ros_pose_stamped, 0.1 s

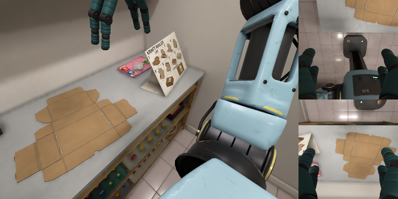R 378 -274 1261, 7 -3 -100, -1 100 -3, 112, tips 19 -66 131, 19 66 131, -19 66 131, -19 -66 131. L 391 130 1297, 0 0 -100, 0 -100 0, 112, tips 19 66 131, 19 -66 131, -19 -66 131, -19 66 131. Base. Head -49 43. Camera 108 -62 1358, 48 -55 -68, -75 -66 0
right_pose: {position: {x: 0.3780, y: -0.2744, z: 1.2608}, orientation: {x: -0.006, y: 0.999, z: -0.013, w: 0.033}}
right_gripper: {position: 0.1117}
right_thumb: {thumb_x: 0.0186, thumb_y: -0.0659, thumb_z: 0.1311}
right_index: {index_x: 0.0186, index_y: 0.0659, index_z: 0.1311}
right_middle: {middle_x: -0.0186, middle_y: 0.0658, middle_z: 0.1312}
right_ring: {ring_x: -0.0186, ring_y: -0.0658, ring_z: 0.1312}
left_pose: {position: {x: 0.3909, y: 0.1301, z: 1.2971}, orientation: {x: 1.000, y: 0.001, z: -0.001, w: 0.001}}
left_gripper: {position: 0.1117}
left_thumb: {thumb_x: 0.0186, thumb_y: 0.0661, thumb_z: 0.1310}
left_index: {index_x: 0.0186, index_y: -0.0661, index_z: 0.1310}
left_middle: {middle_x: -0.0186, middle_y: -0.0661, middle_z: 0.1310}
left_ring: {ring_x: -0.0186, ring_y: 0.0661, ring_z: 0.1310}
base: {forward: 0.0000, left: 0.0000, turn_left: 0.000}
head: {pan: -0.848, tilt: 0.752}

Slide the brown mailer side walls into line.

right_pose: {position: {x: 0.3850, y: -0.3817, z: 1.2033}, orientation: {x: -0.059, y: 0.996, z: -0.046, w: 0.053}}
right_thumb: {thumb_x: 0.0186, thumb_y: -0.0658, thumb_z: 0.1312}
right_index: {index_x: 0.0186, index_y: 0.0657, index_z: 0.1312}
right_middle: {middle_x: -0.0186, middle_y: 0.0657, middle_z: 0.1312}
right_ring: {ring_x: -0.0186, ring_y: -0.0657, ring_z: 0.1312}
left_pose: {position: {x: 0.3906, y: 0.1289, z: 1.2973}, orientation: {x: 1.000, y: 0.001, z: 0.000, w: 0.000}}
head: {pan: -0.847, tilt: 0.751}
